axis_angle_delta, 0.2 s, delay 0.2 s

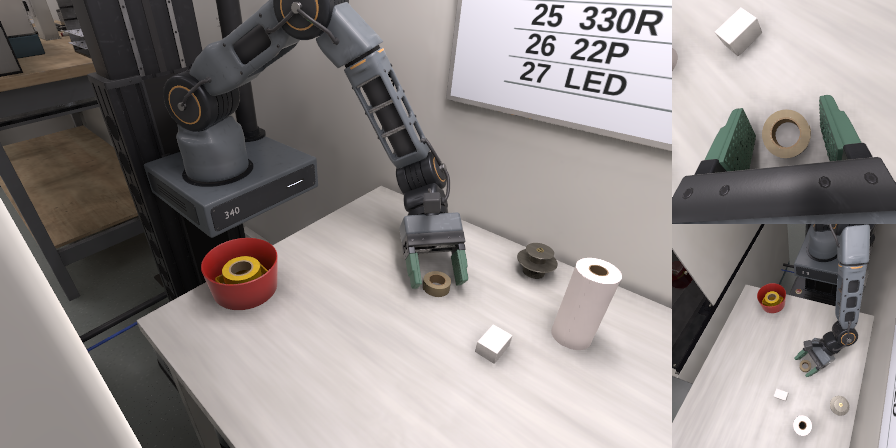R 604 76 26, 62 -53 -58, -65 -76 0, 64. Camera 861 -391 483, -60 57 -56, 70 71 -3

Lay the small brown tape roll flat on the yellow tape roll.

position: 0.0 0.0 0.0; rotation: -0.34 -0.07 0.94 0.1; gripper: 3.9
